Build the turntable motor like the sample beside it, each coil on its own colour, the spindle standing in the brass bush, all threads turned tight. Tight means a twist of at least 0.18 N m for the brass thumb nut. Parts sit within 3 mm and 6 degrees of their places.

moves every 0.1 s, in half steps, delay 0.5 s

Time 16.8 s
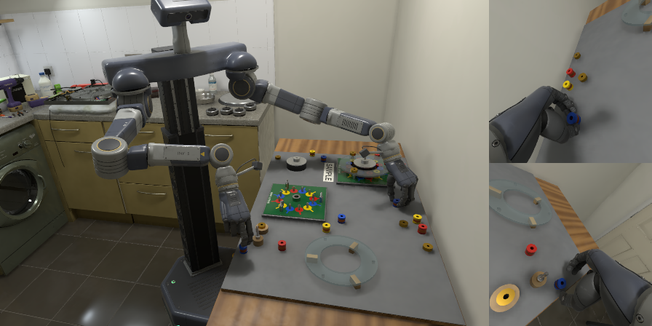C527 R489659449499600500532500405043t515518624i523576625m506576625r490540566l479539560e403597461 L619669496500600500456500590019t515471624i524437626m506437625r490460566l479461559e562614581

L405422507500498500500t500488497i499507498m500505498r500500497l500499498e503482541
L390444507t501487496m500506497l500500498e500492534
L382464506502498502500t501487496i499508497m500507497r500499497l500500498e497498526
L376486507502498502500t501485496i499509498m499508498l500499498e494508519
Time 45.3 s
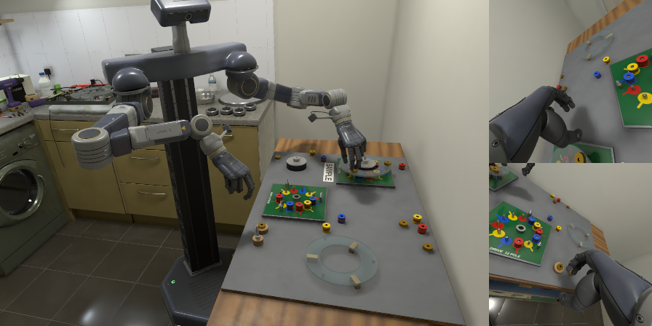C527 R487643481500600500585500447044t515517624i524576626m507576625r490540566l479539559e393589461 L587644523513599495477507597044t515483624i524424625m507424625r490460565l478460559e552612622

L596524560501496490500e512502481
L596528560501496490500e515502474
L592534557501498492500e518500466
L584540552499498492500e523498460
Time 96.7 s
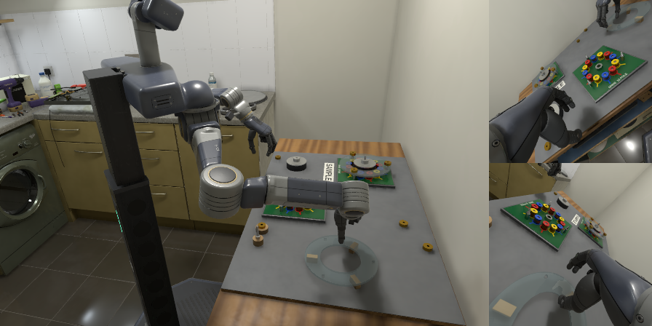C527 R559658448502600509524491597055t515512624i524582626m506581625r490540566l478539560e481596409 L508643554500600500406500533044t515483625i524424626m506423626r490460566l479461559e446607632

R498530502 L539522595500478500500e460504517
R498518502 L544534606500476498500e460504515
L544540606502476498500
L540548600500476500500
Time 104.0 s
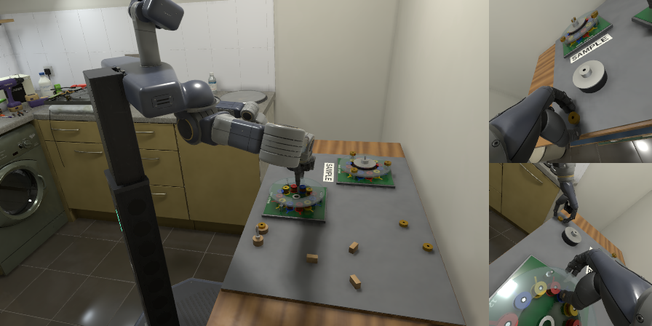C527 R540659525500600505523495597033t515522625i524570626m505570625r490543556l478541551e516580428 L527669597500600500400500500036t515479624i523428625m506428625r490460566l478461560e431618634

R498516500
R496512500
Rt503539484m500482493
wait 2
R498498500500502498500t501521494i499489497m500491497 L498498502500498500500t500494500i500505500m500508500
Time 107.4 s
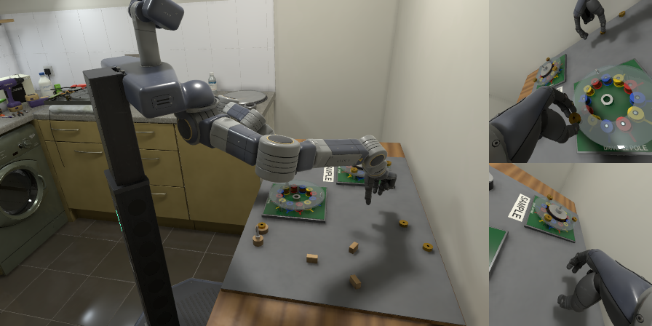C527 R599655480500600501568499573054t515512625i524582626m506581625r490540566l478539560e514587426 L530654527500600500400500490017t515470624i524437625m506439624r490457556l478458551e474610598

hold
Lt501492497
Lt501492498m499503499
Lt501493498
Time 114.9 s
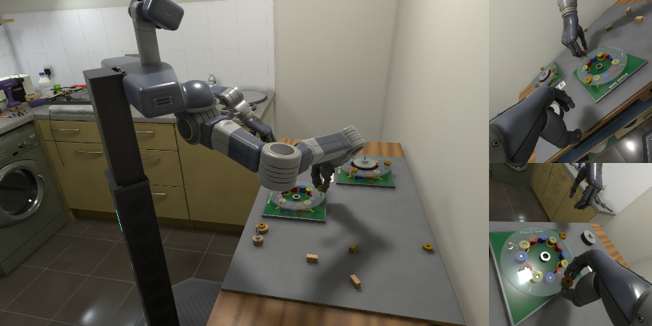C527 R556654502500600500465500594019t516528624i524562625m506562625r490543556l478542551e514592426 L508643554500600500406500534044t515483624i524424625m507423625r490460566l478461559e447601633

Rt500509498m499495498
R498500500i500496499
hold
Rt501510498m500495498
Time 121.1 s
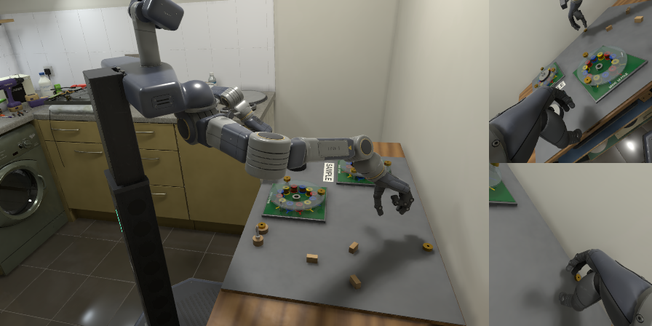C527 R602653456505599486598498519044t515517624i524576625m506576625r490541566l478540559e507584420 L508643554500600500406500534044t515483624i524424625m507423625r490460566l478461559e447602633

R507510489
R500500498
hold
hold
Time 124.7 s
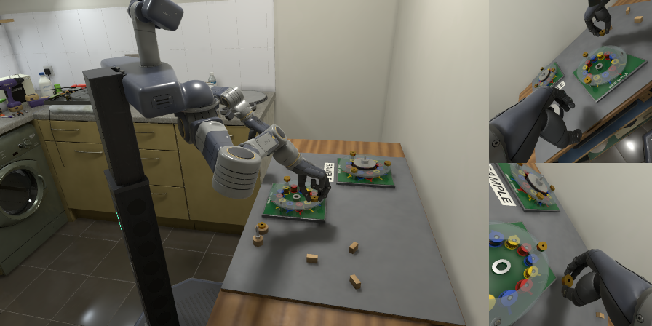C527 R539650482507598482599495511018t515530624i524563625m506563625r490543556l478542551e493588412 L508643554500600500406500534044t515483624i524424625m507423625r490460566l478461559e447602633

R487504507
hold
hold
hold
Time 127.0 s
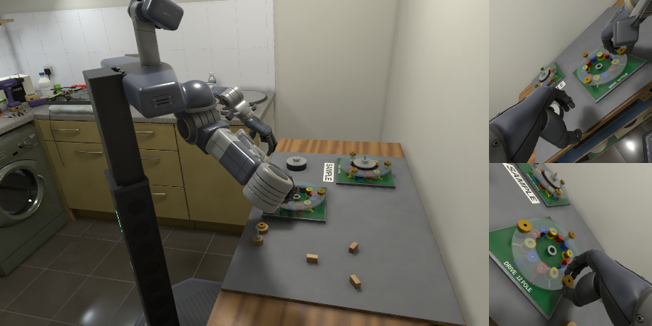C527 R520658492503599483600496499020t515529624i524565625m506564625r490543556l478542551e507606424 L508643554500600500406500534044t515483624i524424625m507423625r490460566l478461559e447602633

R527484511520496502500r500499503l500499504
R515494508i500501500r500500502
R503498504r500500502l501500502e500494496
hold
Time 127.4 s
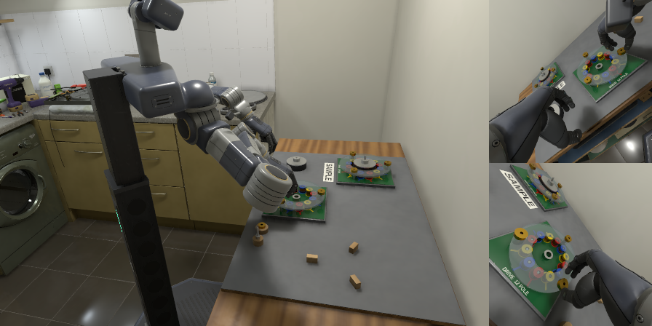C527 R523650494502599488600498499035t514522624i524572625m506572625r490542557l478541552e503604421 L508643555500600500406500534044t515483624i524424625m507423625r490460566l478461559e447602633

Rl501500502
Rr500500502l500500502 B500500499
B499499492
Rr500500502 B497497480
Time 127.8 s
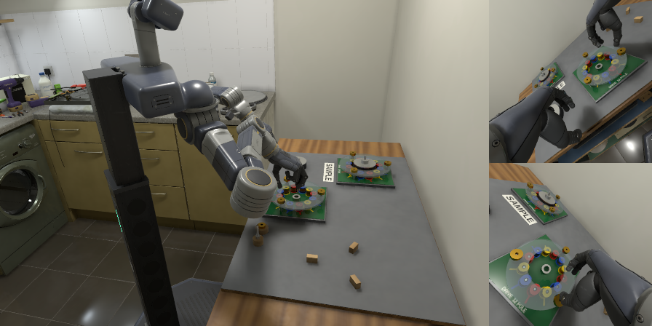C527 R528647496500600500600500501043t514518624i524576625m506577625r490541561l478539557e499603418 L508643554500600500406500534044t515483624i524424625m507423625r490460566l478461559e447602633

Rr500499501 B494496465
Rr500499501 B492495452
B490493442
B489492435
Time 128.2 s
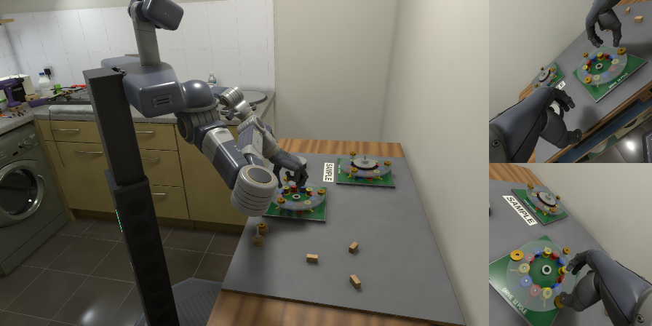C527 R528647496500600500600500500044t514518624i524576625m506577625r490541564l479539559e498603417 L508643554500600500406500534044t515483624i524424625m507423625r490460566l478461559e448602633

B488492430
B488492429
B489493432
B490493437
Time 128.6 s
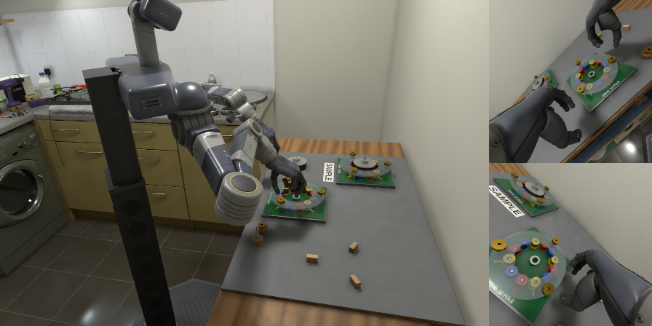C527 R524647483500600500600500491044t514518624i524576625m506577625r490540566l479539559e487603408 L510643543500600499410500543044t515483624i524424625m507423625r490460566l478461559e457602627

R498498504500500500500 B491494445
B493495456
B495497470
B497498484
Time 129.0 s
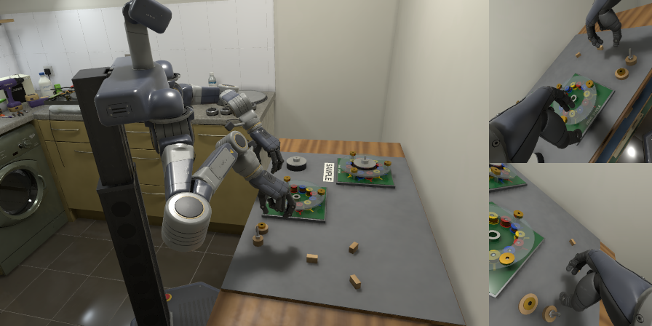C527 R510647452500600500595500467044t514518624i524576625m506577625r490540566l479539559e453603387 L511643514500600500423500563044t515483624i524424625m507423625r490460566l478461559e481602607

hold
hold
hold
hold
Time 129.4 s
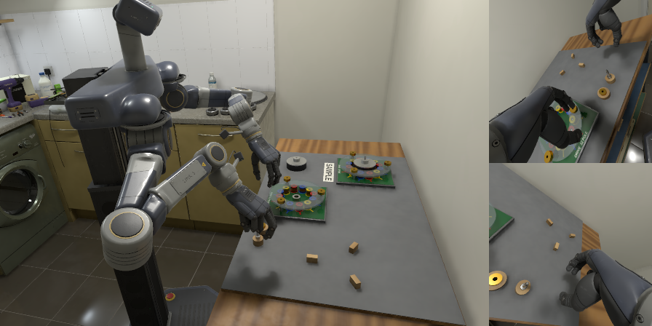C527 R497647435500600500588500453044t514518624i524576625m506577625r490540566l479539559e433603380 L507643496500600500433500575044t515483624i524424625m507423625r490460566l478461559e492602593

hold
hold
hold
hold
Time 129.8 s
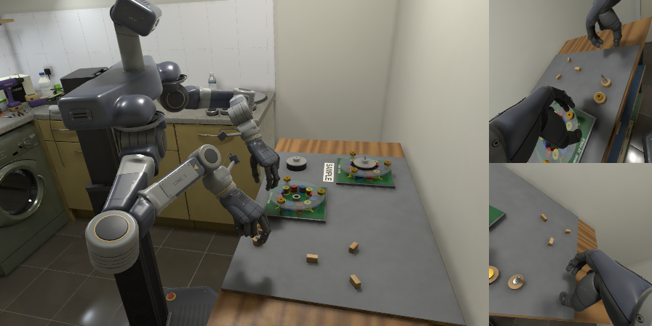C527 R496647434500600500588500452044t514518624i524576625m506577625r490540566l479539559e432603379 L507643494500600500435500576044t515483624i524424625m507423625r490460566l478461559e492602593

L496504485t500496500i500504500m500504500
L492510465t500495500i500505500m500505500
L491524444
L488538432t500496500i499501500
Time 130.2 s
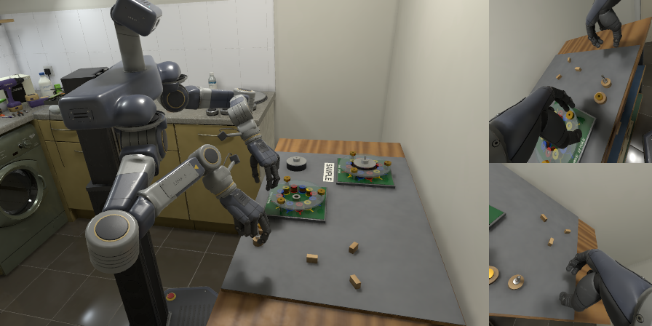C527 R496647433500600500588500452044t514518624i524576625m506577625r490540566l479539559e431603379 L507643494500600500435500576044t515483624i524424625m507423625r490460566l478461559e492602593

L488552432t500499500m500501500e516522431
L491556441t500496500i500502500m500503500e509524441
L491548459t500501500i500499500m499500500e503522458
L492534479t500501500i501500500m500499500
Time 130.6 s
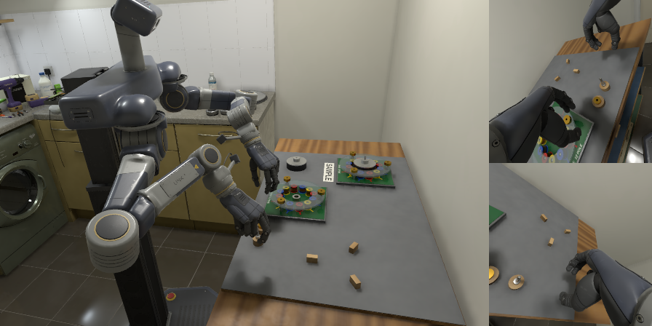C527 R496647434500600500588500452044t514518624i524576625m506577625r490540566l479539559e431603379 L506646487500600500435500576036t515479624i524428625m507428625r490460566l478461559e495604585

L497516492i500499500m500499500
L498504500
hold
hold
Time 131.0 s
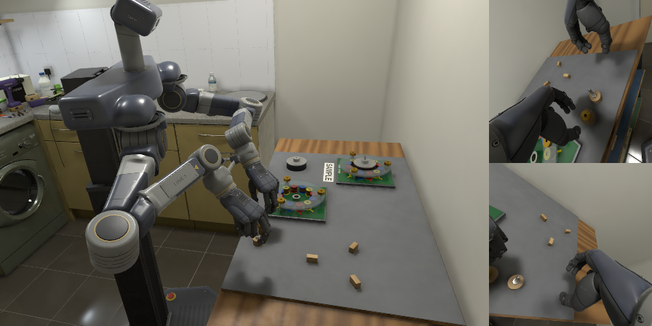C527 R496647433500600500588500452044t514518624i524576625m506577625r490540566l479539559e431603379 L504657473499600500435499576031t515476624i524429625m506430625r490460566l478461559e498609572

hold
hold
hold
L496512498t500499500
L495526493t500494499i500502499m500502499r500500499l501500499
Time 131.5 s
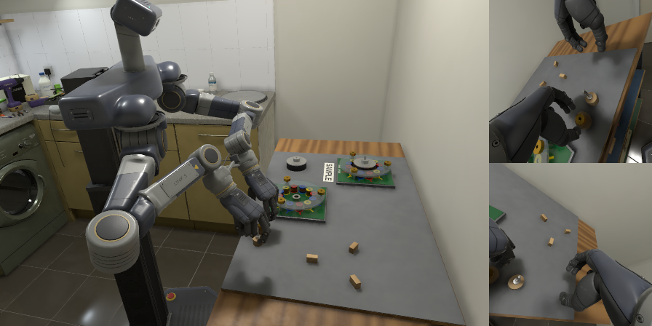C527 R496647433500600500588500452044t514518624i524576625m506577625r490540566l479539559e432603379 L504659472500600500435500576034t515478624i524428625m506429625r490460566l478461559e497611571

L497530496t500497500i500503500m500503500r500499500l501500500
L498526500500500498500t500497500i500501500m500501500
L498516502t501492499i500504500m500504500r500499498l500500498
Lt500501500i500499500m500500501r500500501l500500501
Lt500495499i500503500m500503499r500500499l500500499
Lt499504501i500500501m500500501r500501501l500500501
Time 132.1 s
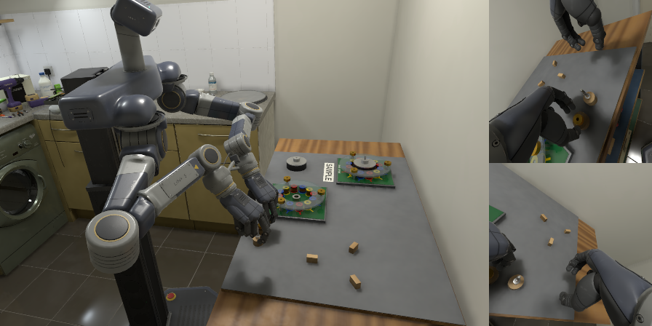C527 R496647433500600500588500452044t514518624i524576625m506577625r490540566l479539559e431603379 L503663471500600500435500576030t515475624i524430625m506430625r490460566l479461559e496613570

Lt500499501i500503500m500504500
Lt500499501i500504500m500504500r500500501
Lt500496500i500505500m500505500
Lt500496500i500504500m500504500
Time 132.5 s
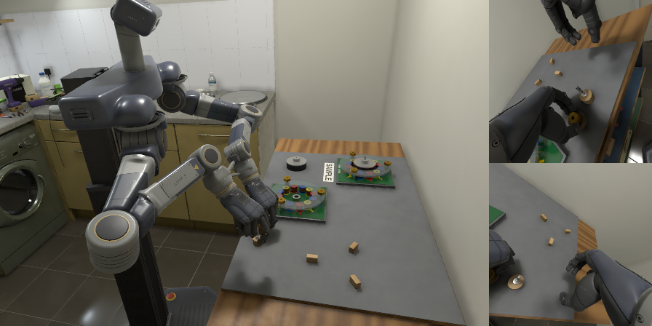C527 R496647434500600500588500452044t514518624i524576625m506577625r490540566l479539559e432603379 L503666471500600500435500576025t515471624i524431625m506432625r490459565l479461559e496614570

Lt500497499i500501500m500501500
Lt500492498i499502499m500503499r500500498l500500499
Lt500491497i499502499m500503498r500500497l501500497
Lt501489498i499505499m500506498
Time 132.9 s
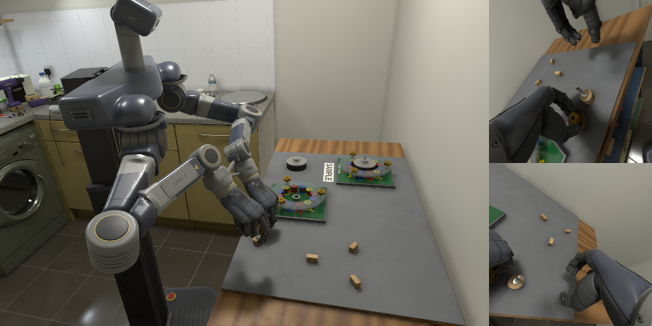C527 R496647433500600500588500452044t514518624i524576625m506577625r490540566l479539559e431603379 L503666471500600500435500576020t515471625i524435625m506436625r490460566l479461559e496614570

L498496502t501489497m500507497r500500497
L498476504t501488497i500506498r500500497l500500498
L503454506t501487496m499508497l500500498e510474503
L519432524t501486496i499506498r500500497l500499498e512460522
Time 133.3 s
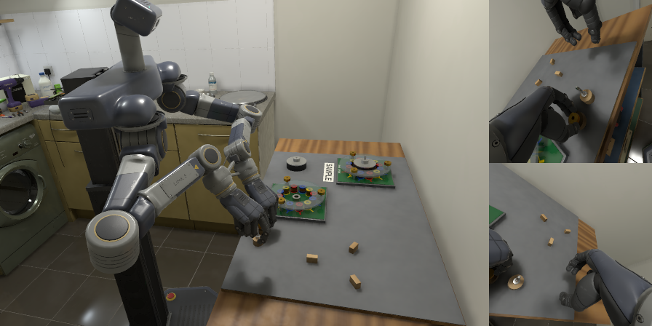C527 R496647433500600500588500452044t514518624i524576625m506577625r490540566l479539559e432603379 L503666471501600500435500576017t515469624i523436625m506436625r490460564l479461558e496614570

L535422545t501485495i499506498m499509497l501499498e507454543
L554436567r500499497l501499498e494464566
L569460583e483472576
L574484589r500499498l500499498e472486579
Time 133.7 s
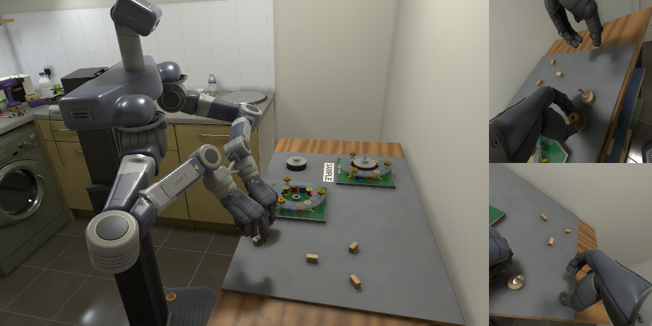C527 R496647433500600500588500452044t514518624i524576625m506577625r490540566l479539559e431603379 L504661472500600500435500576016t515468624i524438625m507437625r490460561l479461555e497612570

L574504587e465500572
L571526583e465508558
L564542574r499499499l499499499e466516546
L546542556500498500500e475518527
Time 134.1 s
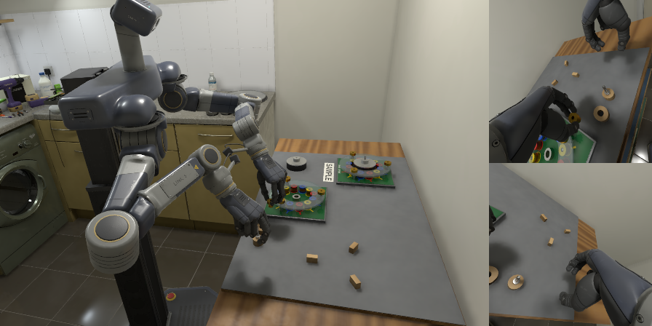C527 R496647433500600500588500452044t514518624i524576625m506577625r490540566l479539559e431603379 L513649482501600500435500576015t515468624i524437625m506437625r490459559l479460553e497605579

L526534535e484514514
L510520515m500509496r500499499
hold
hold
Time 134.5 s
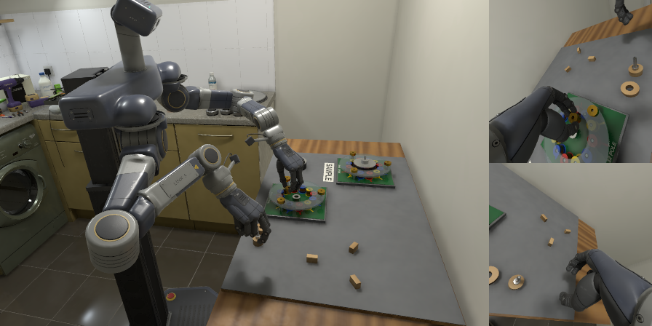C527 R496647434500600500588500452044t514518624i524576625m506577625r490540566l479539559e431603379 L531653503500600500435500576015t515468624i524437625m506437625r490459557l478459551e488605597

hold
L498498502
hold
hold
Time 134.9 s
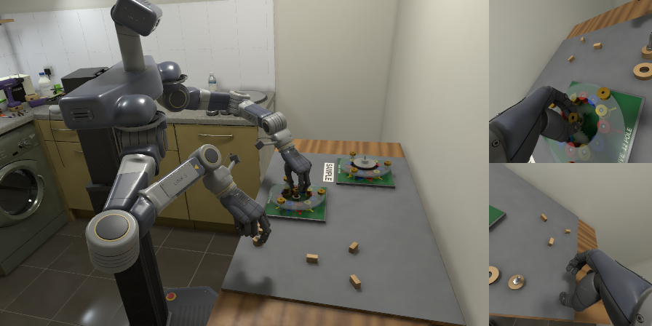C527 R496647434500600500588500452044t514518624i524576625m506577625r490540566l479539559e431603379 L535658507500600500434500575015t515468624i524437625m506437625r490458556l478458551e486607599

R501500524498494498500t501505500i500495500m500495500 L500500500500500498500
R506504553498490496500 L500502500
R512516582497484494500 L500506500498500498500
R515524596497480494500t500503500i500495500m501495500e626536541 L498508502
R510526582497482494500t500503500e600528542 L498508502
R505522557499488494500m500496500e560522533 L498506502
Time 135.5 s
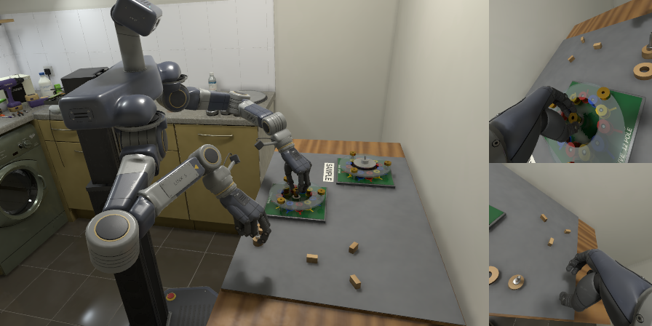C527 R496647434500600500588500452043t514518624i524576625m506576625r490540566l479539559e434603379 L535658507500600500434500575015t515468624i524438625m506437625r490457556l478458551e486607599

R501512528t500499500i500499500m500499500 Lt500486495l501500500
R497504508500498500500t500504499i500498499m500498499r500500499l500500499
Rt500502500i500499500m500499500r499500500l501500500
Rt500504500i500498500m500498500
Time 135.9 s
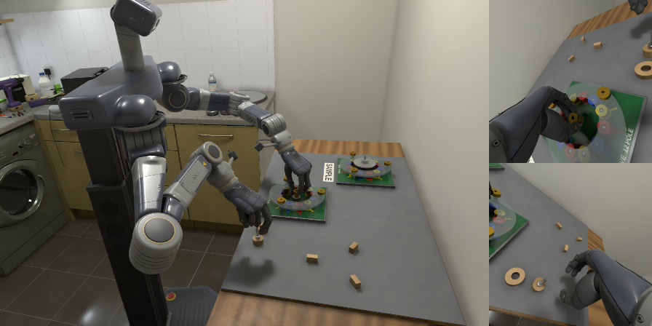C527 R499651452505600498593495464032t515523624i524570625m506570625r490540566l479539559e457610387 L536660507502600499434502575015t515468624i524438625m506437625r490457556l478458551e485608599

Rt500508499i499496500m500496499r500501498l500501498
Rt500500501i500501500m500501500r500500501l500500501
Rr500500501l500500501
Rm500503501
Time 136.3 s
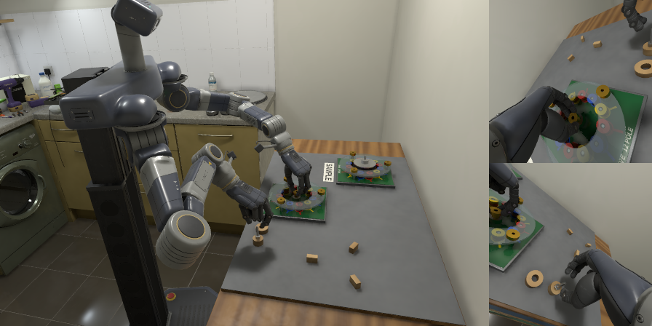C527 R499653457507600497594493468026t515525624i524567625m506567625r490540565l479539559e461612390 L535660507502600499434502575015t515468624i524438625m506437625r490457556l478458551e485609599

hold
hold
hold
R498516502t500502499i500497500m500498500 L498510500
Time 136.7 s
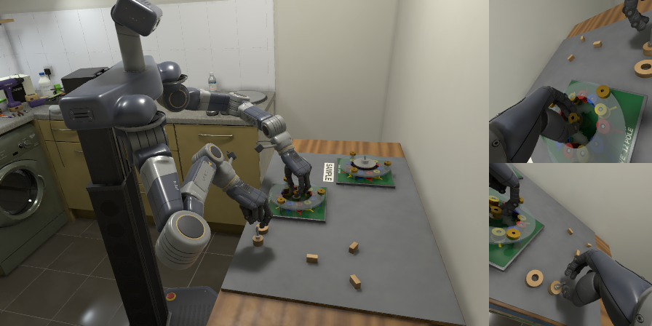C527 R500653457506600497594493468021t515530624i523565625m506565624r490540565l479539559e461612390 L536660507502600499434502575015t515468624i524438625m506437625r490457556l478458551e485609599

R498532502t500506499i500499500r500500499l500500499 L498518500
R498536500t500501500i500498500m500498500r501500500l501500500 L498512502
R498536500t500505499m500498499r500500499l500500499 L498502502
R498534502t500498500m500499500r500500501l501500500
R498530502
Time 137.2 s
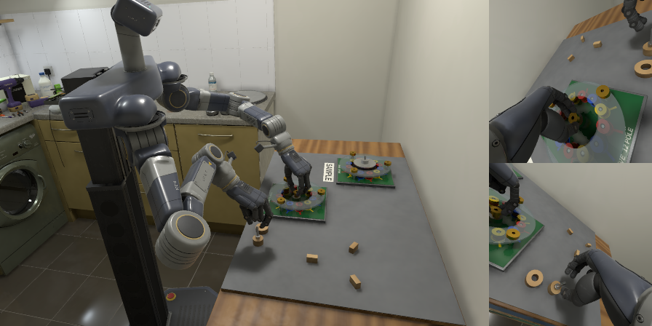C527 R500655457506600497594493468025t515527625i524567625m506567625r490540566l479539560e461612389 L536661507502600499434502575015t515468624i524438625m506437625r490457556l478458551e485609599

R498518500
hold
hold
hold
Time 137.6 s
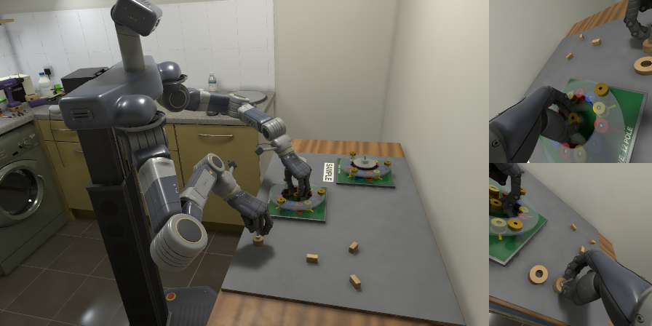C527 R500663457506600498594493468018t515532624i524565625m506565625r490540566l479539559e459614389 L535663507502600499434502575015t515468624i524438625m506438625r490457556l478458551e485610599

hold
hold
L498500500
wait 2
Rt500504500i500496500m500495500 L498502500500502500500t500493498i499503499m500505498
L498502500500504500500t500499500i500500501m500501500
Ri500496500m500495500 L498500500500506500500t500501500i500498500m500498500
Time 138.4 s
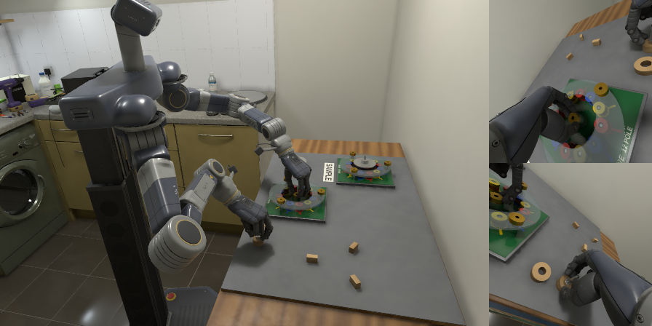C527 R500665457506600498594493468021t515529624i524565625m506565625r490540567l479539559e458615389 L536663507502600499434502575015t515468624i524438625m506438625r490457556l478458551e485610599

Rt500503500i500496500m500495500 L500496502t500502500i500497500m500497500
Rt500503500i500496500 L499478506500502500500t500503500i500496500m500496500
Rt500501500i500496500m500499500 L500458518t500508500i500492500m500492500r500501502l500501501
Rt500504499i500499500m500498499r500500499 L504446551t500510500i500491500m500490500r500503503l501503503e486466535
Rt500509497i499498498m499495497r500500497l500500498 L508446584500498500500r500502506l500501504
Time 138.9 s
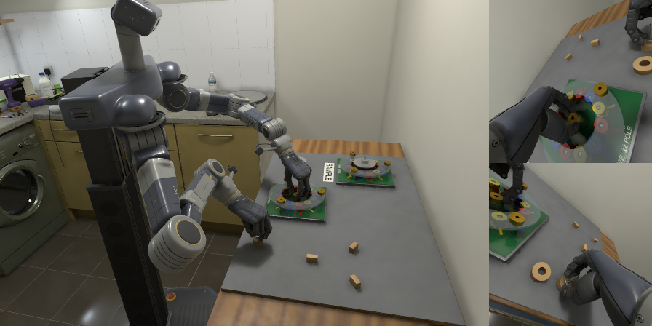C527 R500665457506600498594493468013t515532624i524561625m506560625r490540567l479539559e458615389 L535663507502600499436502577018t515470624i524437625m506437625r490457556l478458551e485610599

Rt501512496i499497498m499494497l500500497 L513458606i500496500r500501504l500501503
Rt501511497r500500497 L514474617500498502500l501501506
Rt501511497i500497499r500500497l501500497 L516486619r500500502e444494548
Rm500494498r500500497 L516496619r500500502e447496540
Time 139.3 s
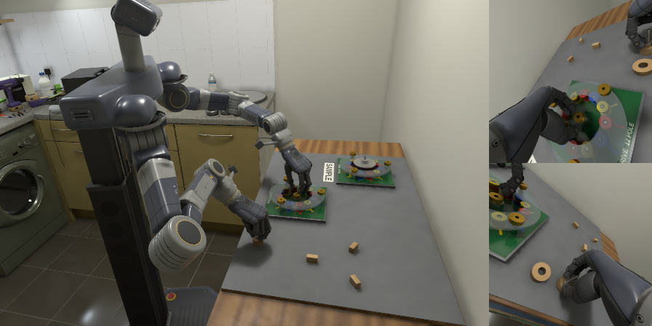C527 R500665457506600498594493468010t516533624i524558625m507558626r490540566l479539559e458615389 L536655512502600500437502578033t515477624i524429625m506429625r490459557l478459552e483606603

Rt501512496i499497499r500500497l501501498 L516504619r500500502e448504532
Rt501514495i499496499m500493497r500500497l500500498 L516510619502498502500r500500502l500500501
Rl500500498 L514516615r500500502
R500494500t501516495i499495499m500492497r500501497l500500498 L512520604r500500502
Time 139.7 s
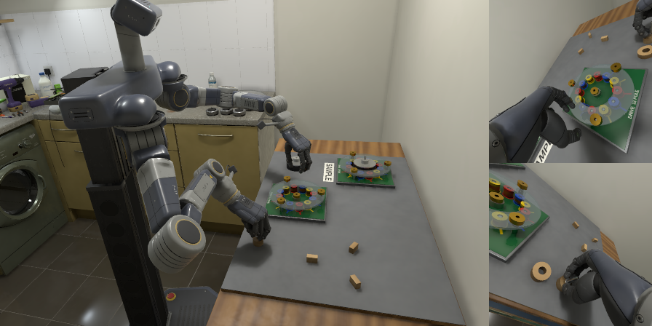C527 R499665457506600497594493468008t515534624i523557624m506557625r490540563l479539556e458615389 L540649537501600499436502576041t515481624i524425625m506425625r490460562l479461558e471603616

R500476500l500501498e508492499 L508522582e481508506
R500454504t501513496i499496499m500493497e518490504 L506518553
R513432522500498500500t500509497i499497499m500493497r499501499l500501499e544500521 L503510527
R531422544500496500500l500501499e575508545
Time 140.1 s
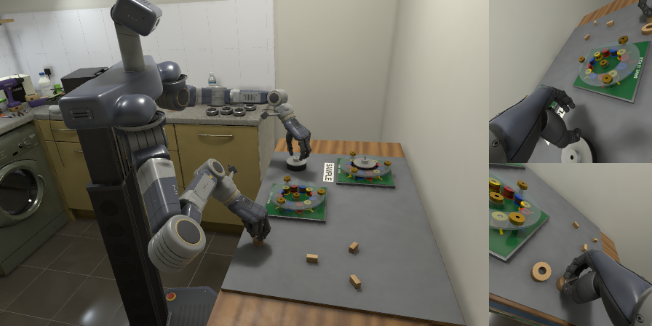C527 R499665457506600497594493468007t515534624i523556624m506557625r490540559l479539553e458615389 L543651563500600500435501576041t515481624i524425625m506425625r490460565l479461560e460605621

R546432568500494500500t500510496i499496498r500501499e600506571
R560448588500492500500t500512496i499495498m499492496r500502499e606498587 L498500498500498500500
R567464599500490498500t500514495m499491496l500501500e596490592
R568478601500488498500t500515495i499495498e578486590 L498498500
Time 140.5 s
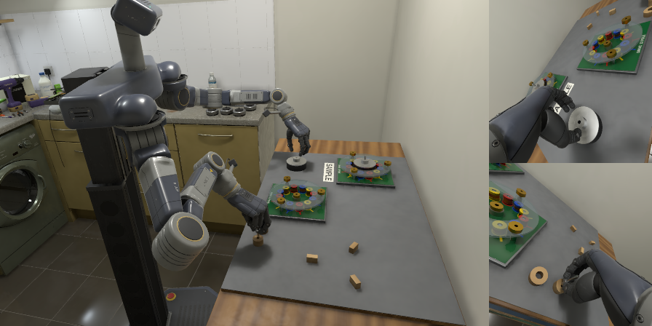C527 R501656459507600498594493468007t516536624i523557625m506557626r490541557l479541551e463614391 L545655576500600500435501576041t515481624i524425625m506425625r490460566l479461560e457607622

R568490601500490498500e564484584
R569498599500490498500e552482583
R569510597502490498500e541484581
R564522588502490498500
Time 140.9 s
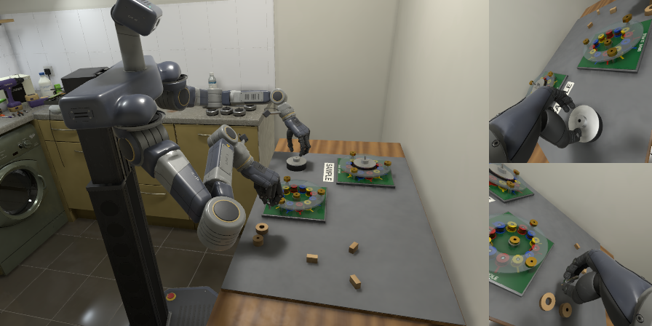C527 R514644477506600498596493474007t516535624i523557625m506557625r490543556l478541551e485613409 L545655576500600500434500575041t515481624i524425625m506425625r490460566l479461560e457607622

R542534555
R518542520
R502528500
R498508496t500511496i500496499m500492496
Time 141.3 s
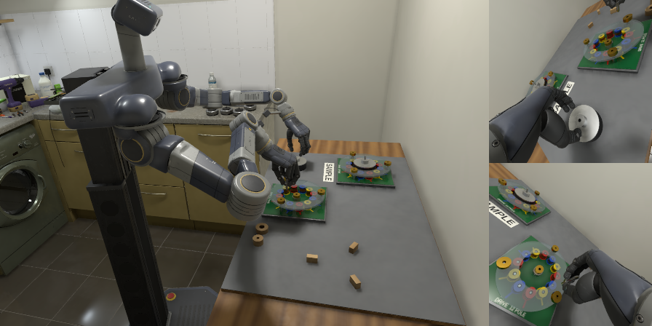C527 R527643497506600498598494481006t516536624i523557624m506557626r490543556l478542551e495610424 L545655576500600500434500575041t515481624i524425625m506425625r490460566l479461560e457607622

R498500496500498498500t499510497i500497499m500493496
Rt499509497
hold
Rm499493497
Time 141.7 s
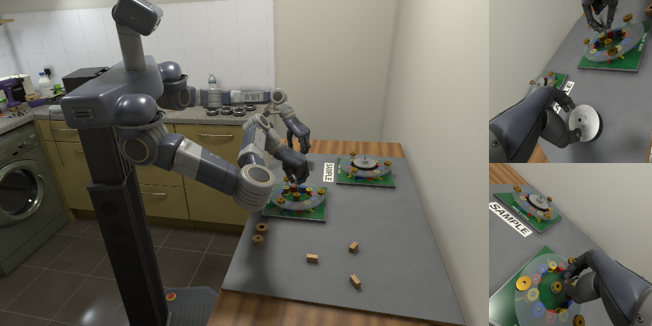C527 R535651508506600499598493484006t516536624i523557624m506557626r490543556l478542551e498612435 L545655576500600500434500575041t515481624i524425625m506425625r490460566l479461560e457607622

hold
hold
hold
hold
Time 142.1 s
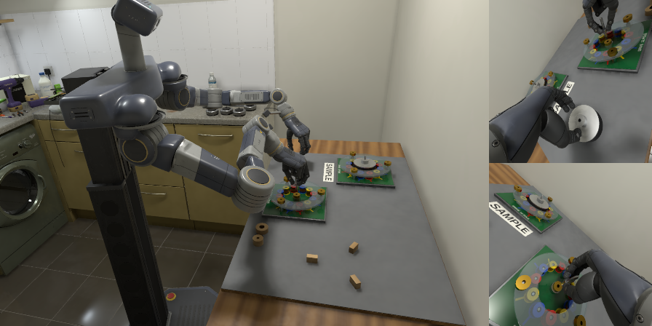C527 R535651507507600499599493485007t515535624i524557624m507557625r490543556l478542551e498612434 L545655576500600500434500575041t515481624i524425625m506425625r490460566l479461560e457607622

R498500496 L497496496
hold
L498498498
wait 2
R498508498502500502500 L496514498i500499500
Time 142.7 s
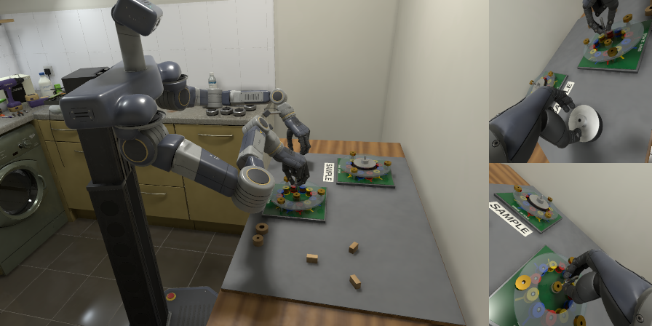C527 R535651507507600499599493485007t515535624i524557624m506557625r490543556l478542551e498612434 L545655576500600500434500575041t515481624i524425625m506425625r490460566l479461560e457607622

R498520498 L496528498t501495500i500501500m500502500l500500499
R498522498502500502500 L498532498t500498500l500499500
R500518498e498502498 L498530498t501494500i500503500m500502500r500500499l500500499
R500514498 L496518498t500501500i500501500r500500501l501500500
R498508498
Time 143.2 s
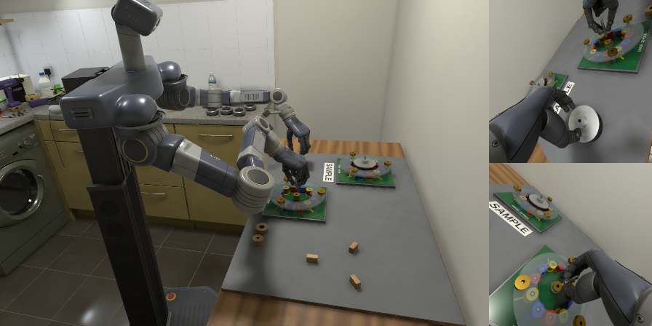C527 R535651507507600499599493485007t515535624i524557624m506557625r490543556l478542551e497612434 L545655576500600500434501575041t515481624i524425625m506425625r490460566l479461560e457608622

R496504498 Lr500500501
hold
hold
hold
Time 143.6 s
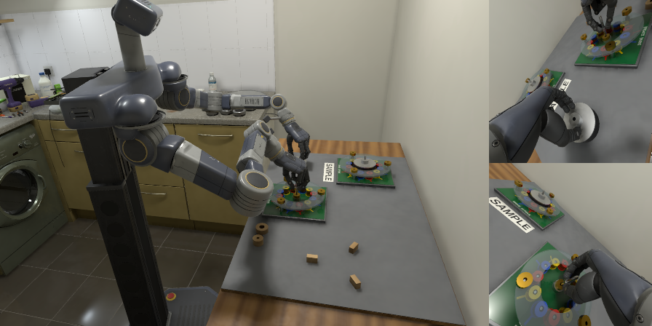C527 R536656507505600500599495485007t515535624i524557624m506557625r490543556l478542551e497614433 L545662576500600500434500575035t515477624i524427625m506427625r490460565l479461559e456611621

hold
R498506500
R498514498
R498516498
